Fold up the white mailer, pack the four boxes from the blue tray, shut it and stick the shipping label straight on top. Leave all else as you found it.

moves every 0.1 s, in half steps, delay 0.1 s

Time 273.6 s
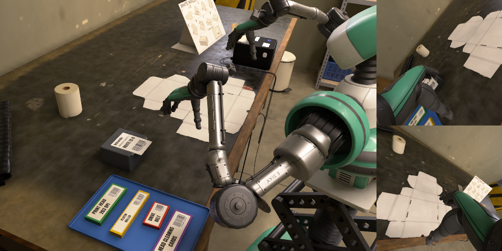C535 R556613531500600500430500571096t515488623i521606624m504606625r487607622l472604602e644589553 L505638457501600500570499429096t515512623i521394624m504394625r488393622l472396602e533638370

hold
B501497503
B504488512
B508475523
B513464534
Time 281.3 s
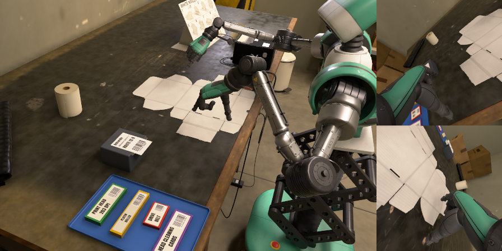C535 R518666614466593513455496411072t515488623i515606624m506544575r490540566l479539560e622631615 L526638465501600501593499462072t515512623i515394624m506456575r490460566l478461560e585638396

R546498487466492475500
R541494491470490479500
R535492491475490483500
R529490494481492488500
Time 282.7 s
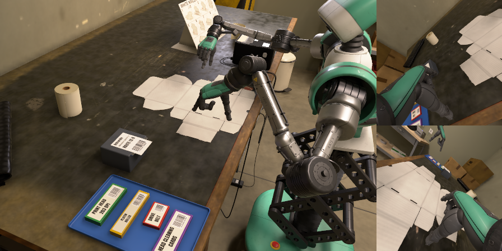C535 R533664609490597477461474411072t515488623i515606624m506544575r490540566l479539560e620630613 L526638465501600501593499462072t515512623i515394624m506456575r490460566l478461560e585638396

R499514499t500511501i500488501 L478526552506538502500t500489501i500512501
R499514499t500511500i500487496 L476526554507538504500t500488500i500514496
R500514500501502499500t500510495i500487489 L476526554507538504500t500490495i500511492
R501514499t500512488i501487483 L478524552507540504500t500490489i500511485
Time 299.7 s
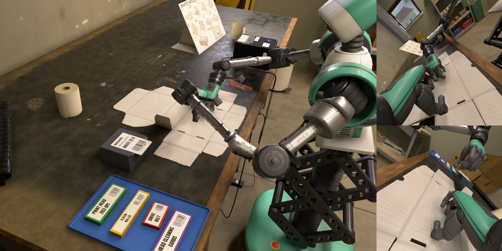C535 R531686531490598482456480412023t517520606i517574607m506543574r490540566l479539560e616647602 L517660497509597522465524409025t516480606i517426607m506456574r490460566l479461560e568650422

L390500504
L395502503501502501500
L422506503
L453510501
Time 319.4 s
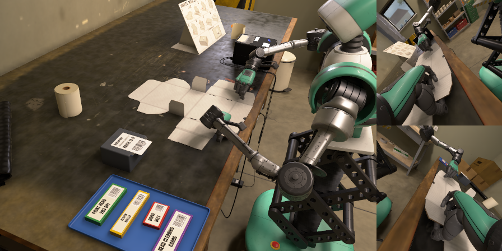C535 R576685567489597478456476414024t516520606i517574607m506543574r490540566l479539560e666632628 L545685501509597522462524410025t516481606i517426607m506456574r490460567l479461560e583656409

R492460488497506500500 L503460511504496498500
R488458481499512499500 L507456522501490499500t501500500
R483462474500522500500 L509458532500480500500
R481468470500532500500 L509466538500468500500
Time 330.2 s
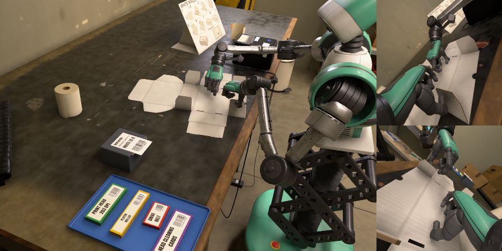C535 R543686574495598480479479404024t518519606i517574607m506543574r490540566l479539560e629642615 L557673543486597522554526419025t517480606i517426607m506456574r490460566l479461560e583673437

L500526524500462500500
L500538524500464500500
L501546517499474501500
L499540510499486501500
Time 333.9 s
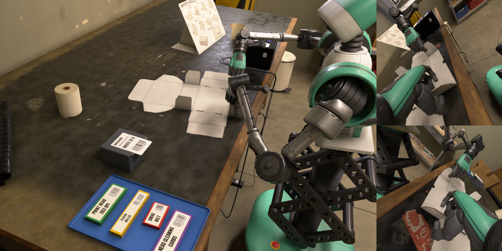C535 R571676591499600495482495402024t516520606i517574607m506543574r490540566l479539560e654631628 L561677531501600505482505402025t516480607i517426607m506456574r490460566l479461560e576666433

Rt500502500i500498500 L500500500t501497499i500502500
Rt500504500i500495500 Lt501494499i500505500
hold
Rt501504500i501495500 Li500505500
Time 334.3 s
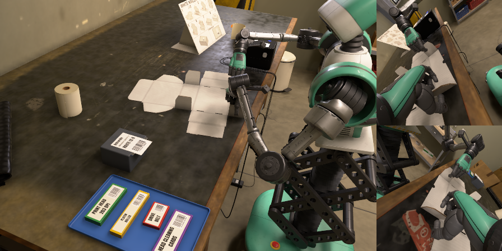C535 R571677592499600495482495402021t516521606i517572607m506543574r490540566l479539560e654631628 L561677531501600505483505402021t517478606i517428607m506456574r490460566l479461560e576666433

Ri501495500 Li500504500
Rt501502500 Li500504500
Rt500502500i500496501 Lt500498500i500504500
Rt500503500i500496501m500501500 Lt500497500i500505500
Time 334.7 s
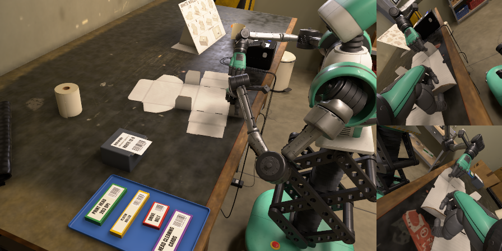C535 R571677592499600495482495402014t517526607i518566607m506543574r490540566l479539560e654631628 L561677531501600505483505402014t517474606i517434607m506456574r490460566l479461560e576666433

Rt500503500i500495500 Lt501496500i501505500
Rt500504500i500494500 Li501505500
Rt501504500i501494500 Lt500497500i500505500
Ri501495500 Lt500497500i500505500
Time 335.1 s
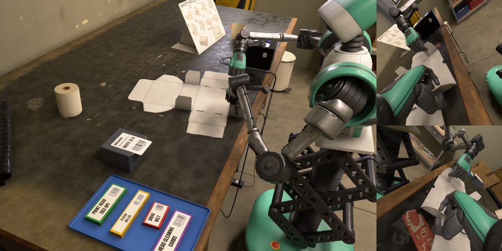C535 R571677592499600495482495402007t517530607i518560608m506544574r490540566l479539560e654631628 L561677531501600505483505402007t518470606i518440608m506456574r490460566l479461560e576666433

Rt500503500i501494500 Lt500497500i501505500
Rt500503500i501494500 Lt500502500i501505500
Rt499504499i500495499 Li501505500
Rt500504500 Lt500499500i499500500
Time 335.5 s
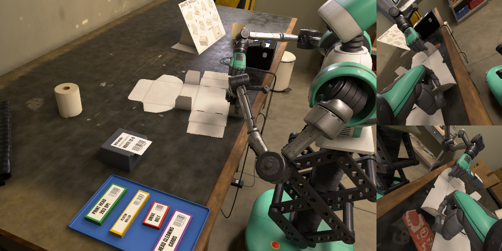C535 R571677592499600495482495402000t518534607i519553609m506544574r490540566l479539560e654631628 L561676531501600505482505402004t518469606i519446608m506456574r490460566l479461560e576666433

Rt500500499 Lt500495499i500501499m500500499r500499499l500500499
Rt501503497i501496497m500500499r500500498l500500498 Lt501492497i501504497m500500497r500499498l500500498
Rt501507496i502492495m500500497r500500497 Lt500499500i500501500m500501500r500500501l500499500
Rt501509496i502492495m500500497r500500497l501500497 Lt500497498i500502499m500500499r500500499l500500499
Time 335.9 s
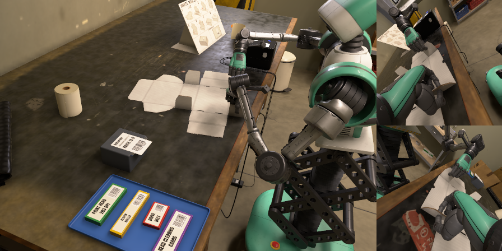C535 R571677592499600495482495402000t518535606i519551607m506544573r490540565l478539559e654631628 L561677531501600505482505402000t518466606i520449606m506456573r490459565l479461558e576666433

Rt501510496i502491495m500500497r500500497 Lt501494497i501504498m500500497r500500497l500500498
Rm500500497r500500497l501501497 Lt501492496i501506496m500500497r500500497l501500497
Rm500500497r500500497 Lm500500497r500500497
Rm500500497r500500497l500500498 Lt500491496i501508496m500500497r500500497l501499498
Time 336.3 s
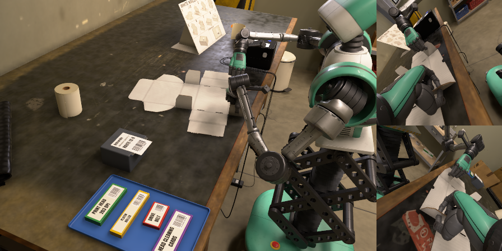C535 R571676591499600495483495402000t518535606i519550607m506544570r490540562l479540556e654631628 L561677531501600505482505402000t518465606i520449606m506457570r490459563l479461557e576666433

Rm500500497r500500497l500500498 Lm500500497l500500498
Lm500500497r500500497l500500498
Rm500500497r500501498l500501498 Li501508495m500500497l500500498
Lm500500497r500499497l500499498
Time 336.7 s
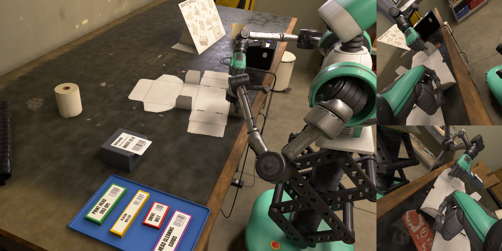C535 R571676592499600495483495402000t518535606i519550607m506545567r490540558l479540553e654631628 L561677531501600505483505402000t518465606i521449607m506456567r490459560l479460554e576666433

R502500483500506500500 L495498485500504500500
R505500461500510500500t501510495m500500497r499501499l500501499 L484498467500510500500m500500497r500499498l500499498
R507500447500512500500 L479498455500514500500
R508500443499514499500 L479498452500514500500
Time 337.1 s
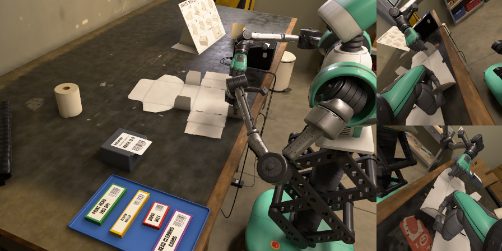C535 R572676586498600495478495403000t518535606i519550608m506545564r490542557l478541552e655632628 L559676526501600505478505403000t518465606i519449607m506456564r490458557l478459552e576665430

R508500446499516499500r500501499l500500499 L479498455500512500500m500499499r499499499l500499499
R508500446500514500500 L479500455500514500500
R508500446500514500500e503494503 L479500455497514500500
R508500446500514500500 L477498453497514500500
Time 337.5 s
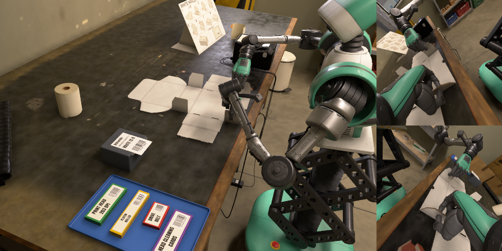C535 R573676574498600495468495405000t518535606i519550608m506545563r490543556l478542551e657632628 L555676516502600506468506406000t518465606i519449607m506454563r490457556l478458551e577662423

R508500446500514500500 L477498453500514500500
R508498446500514500500 L480498453500514500500
R505498461500510500500 L487498467
L494500486
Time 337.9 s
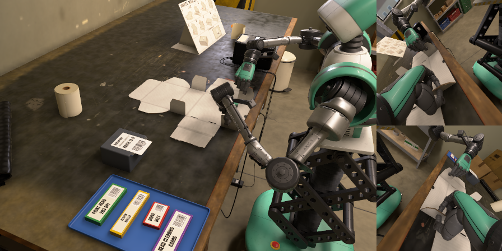C535 R575676563498600495458495409000t518535606i519550608m506545563r490543556l478542551e656632628 L550676507502600505458506409000t518465606i519449607m506454563r489457556l478458550e577659418

R501500499 L499500499499502499500
hold
hold
hold
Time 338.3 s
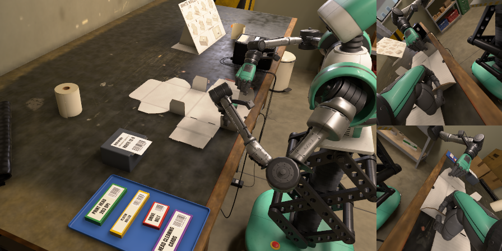C535 R575676562497600495458494410000t518535606i519550608m506545563r490543556l478542551e656632628 L550676506503600505457506410000t518465606i519449607m506454563r489457556l478458550e577658417

Rt500506497i501494496 Lt501494497i501506497
Rt500501499i500498499 Lt500499499i500501499
Rt500499500i500501500 Lt500501500i500499500
Rt500498500 Lt500502500i500498500
Rt500498500i500502500 Lt500502500i500498500
Rt500497500i499503501 Lt500503500i500497500
Rt500494500i499509500m500500502r500499502l500499501 Lt500506500i499491500m500500502r500501502l500501501
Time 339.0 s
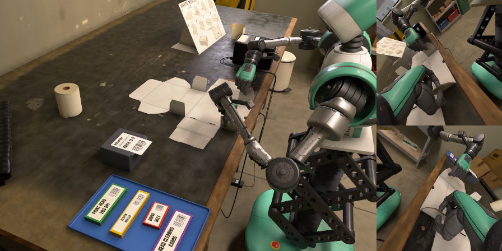C535 R575676562498600495458495410000t518534606i519551608m506545563r490543556l478542551e656632628 L550676506503600505458505410001t518467607i519448607m506454563r489457556l478458550e577658417

Rt499490501i498515500m500501504r500497503l501497503 Lt499510501i498485500m500501505r501503503l501502505
Rt498486501i498515499m500499504r500498506l501498505 Lt498514500i497482500m500500506r500502506l500501504
Ri498514499m500500506r500499504 Lt498508500m500500506r500501504l500500504
Rt499495499m500500505r500500503 Lt500503499m500501505l501501504
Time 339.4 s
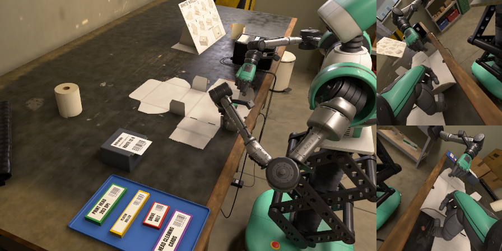C535 R575676562498600495458495410018t517523607i517566608m506545566r490540559l479539554e656632628 L550676506503600505458505410019t517478607i517432607m506455567r490460560l478460554e577658417

Rt500501499m500500505r500500502l500500502 Lm500501504r500500502
Ri500501500m500499504r500500502 Lm500501503r500500502l501501503
Rr500500502l500500502 Lr500500502
Rr500500502 Lr500500502
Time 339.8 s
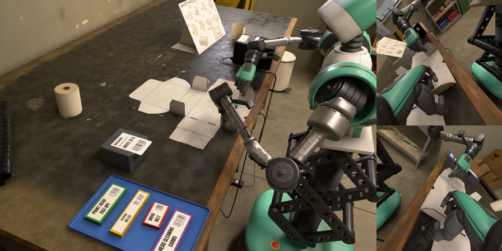C535 R575676562498600495458495410026t516519606i516574607m506545572r490540563l478539557e656632628 L550676506503600505458505410025t516481606i516426607m506456573r490460563l479461558e577658417

Rr500500502l501500502 Lr500500502l500500501
Rr500500502
hold
R500498500 L500498500
R500492500 L500494500
R500484500 L500484500
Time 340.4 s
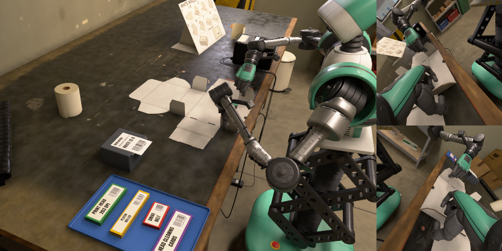C535 R575676562498600495458495410024t516519606i517574607m506544574r490540566l479539559e656632628 L550676506503600505458505410025t517481606i516426607m506456574r490460566l478461560e577658417

R500470500 L500468500
R501456501 L500454500
R501440501 L501442499
R501442499 L501442499
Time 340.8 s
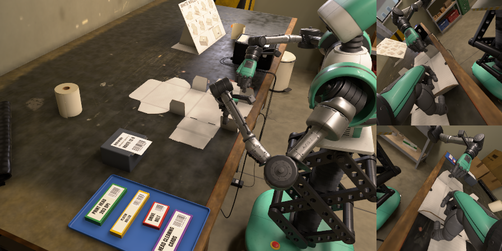C535 R575670562497600495458495410024t516519606i517574607m506544574r490540566l479539559e656630628 L550670506502600505457505410025t517481606i516426607m506456574r490460566l478461560e575657418

R499464499 L500464500
R500490500
hold
hold
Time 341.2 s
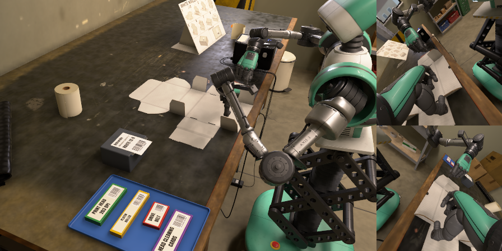C535 R575662562497600495458495410024t516519606i517574607m506544574r490540566l479539559e654628628 L550662506502600505457505410025t517481606i516426607m506456574r490460566l478461560e572654420

R488496543495502503500 L461498481504498498500
R477494586490502505500 L420496461510496495500
R470494607488502505500 L401496455512496495500
R470498607488502505500e519492503 L401496455512498495500
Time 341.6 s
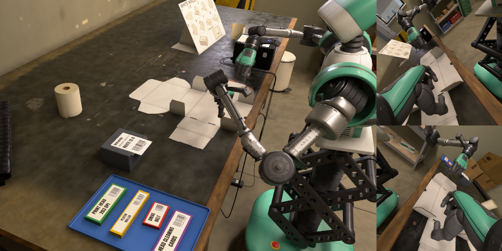C535 R573662571496600492457491410024t516519606i517574607m506544574r490540566l479539559e658628629 L542662502504600508459509409025t517481606i516426607m506456574r490460566l478461560e572654419

R470498607486502506500 L401496455512498495500
R471498608489502506500 L404498455512498495500
R472504604489502506500 L405504456511498497500
R473516594490502505500 L413516460508498497500
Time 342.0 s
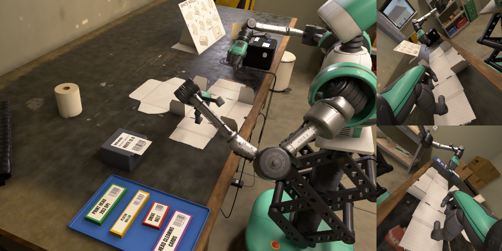C535 R566661593491598482456480412024t516519606i517574607m506544574r490540566l479539559e660627629 L521661493509598518461520410025t517481606i516426607m506456574r490460566l478461560e568651422

R481546563 L442546472503498500500
R491572532503500500500 L471574488497498503500
R496588510507500498500 L491586495495500503500
R499582501507502498500e496516496 L499582499495500503500
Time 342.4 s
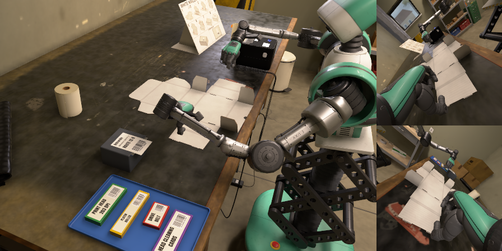C535 R562670608489597478456476413024t516519606i517574607m506544574r490540566l479539559e656632628 L507670487510597522463524410025t517481606i516426607m506456574r490460566l478461560e565650427

R501552499 L503552500
R500516500503500500500 L500518500
R501500499 L500498500499500501500
hold
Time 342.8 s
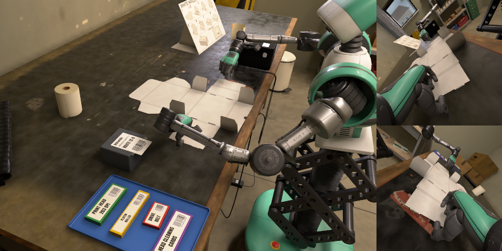C535 R562682608490598481456479413024t516519606i517574607m506544574r490540566l479539559e655634627 L507682487509598520462521410025t517481606i516426607m506456574r490460566l478461560e566653427

R501502499 L500502500
R501520499 L500518500
R503536497 L500532500
R503530497 L500526500
